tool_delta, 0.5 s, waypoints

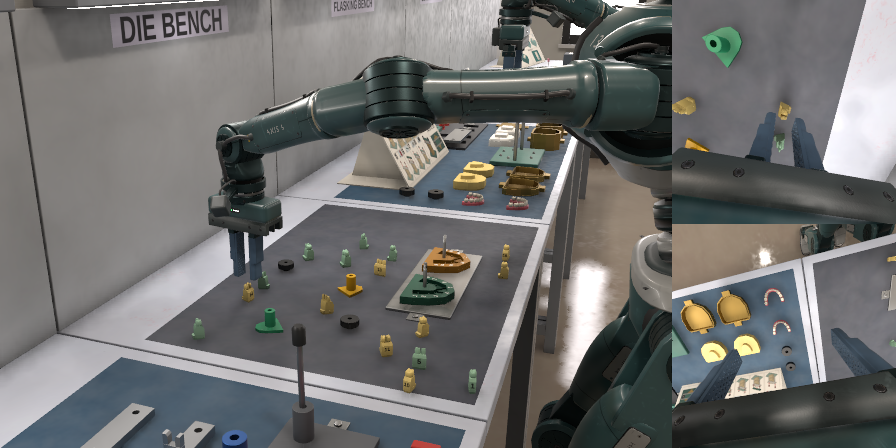R 370 215 1525, 0 100 0, -36 0 -93, 110. L -146 442 1057, 0 100 0, -87 0 50, 22. Base. Camera 1355, 0 33 95, 100 1 0

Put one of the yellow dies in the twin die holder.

R500500500 L499499518501499500500 B500500500
